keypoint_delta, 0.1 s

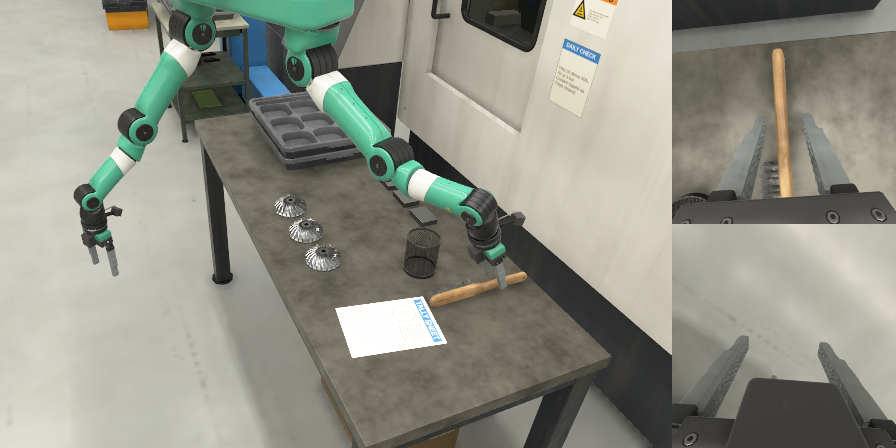R -644 1131 1333, 0 100 0, -82 0 57, 80. L 410 866 1026, 38 91 17, 40 1 -91, 40. Base. Camera 1627, 2 58 81, 100 -4 0

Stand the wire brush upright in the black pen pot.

R500500500 L508520505500500498500500498 B500500500
